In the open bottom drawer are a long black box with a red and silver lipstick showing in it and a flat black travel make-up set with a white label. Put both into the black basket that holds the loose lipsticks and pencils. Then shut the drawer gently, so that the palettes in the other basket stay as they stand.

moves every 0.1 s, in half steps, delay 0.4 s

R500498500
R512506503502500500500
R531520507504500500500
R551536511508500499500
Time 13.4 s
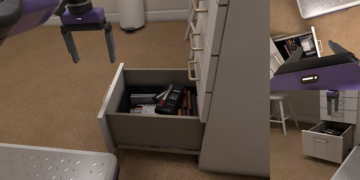C538 R460570383500600500401500516110e454504298

R570550517510500499500
R582558518512500497500
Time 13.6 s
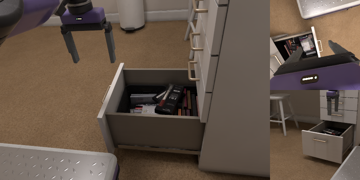C538 R460570383500600500401500516110e454504298

R586560519514500497500
R586558517514500497500
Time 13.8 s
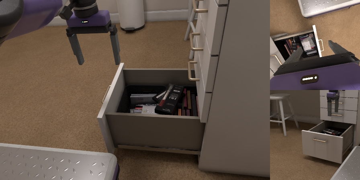C538 R465573384500600502401500516110e454504298

R584556517512500497500e514500521
R570546515510500497500e514498521
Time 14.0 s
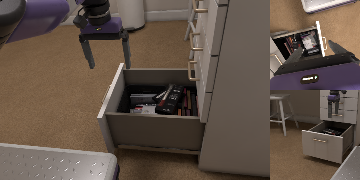C538 R473579385500600505401499516110e454504298

R549532511508500497500
R529516505506500497500
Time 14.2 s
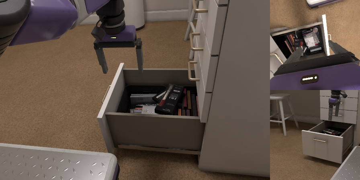C538 R482586387501599510401499516110e455505300

R512504503
hold
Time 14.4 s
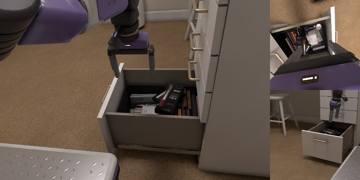C538 R491592389501599514401499516110e456505303

hold
hold
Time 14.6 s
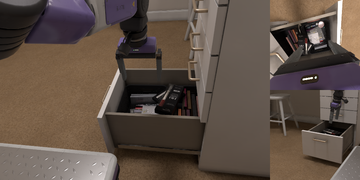C538 R495595390502599516401499516110e458505305

hold
hold
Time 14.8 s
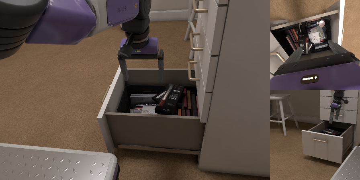C538 R496596390502599517401500516110e458505305

R498498500
hold
R498496500
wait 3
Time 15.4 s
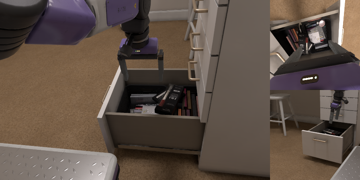C538 R496596390503598517401500516110e458505305

hold
hold
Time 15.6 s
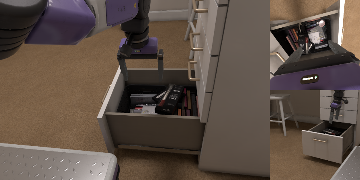C538 R496595390503598517401500516110e458505305

R500502500
R500514500e500516498
R500530500e500534498
R500544498e500544500
R500550500e498544502
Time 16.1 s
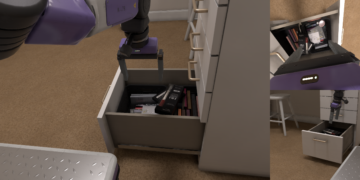C538 R496596390503598517401500516110e458505305

R498546500e498544502
R500540500e500542500
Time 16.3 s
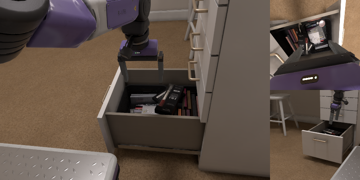C538 R496598390503598517401500516110e458506305

R500538500e500542498
R500534500e500540498
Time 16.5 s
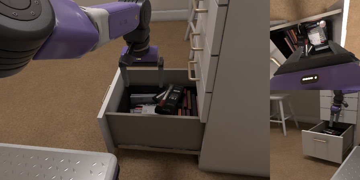C538 R496604390503599517401500516110e458511305

R500522500e502534496
Re502518496
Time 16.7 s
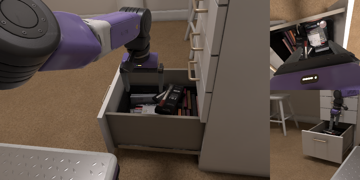C538 R496609390502599517401500516110e457516306

hold
hold
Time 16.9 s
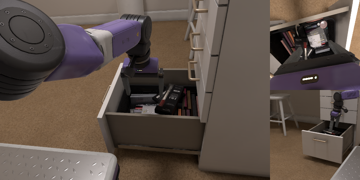C538 R496613390503598517401500516110e457520306

hold
hold
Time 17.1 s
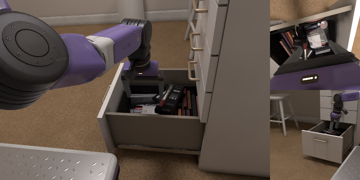C538 R496615390503598517401500516110e458525305

R517504508500506498482
R536508516500514498500
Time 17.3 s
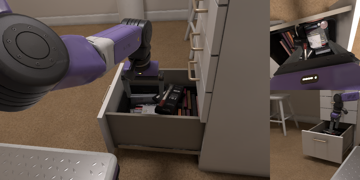C538 R496615390503598517401500516110e458525305

R555514522500522496500
R569516527499526494500
R571516529497526494500
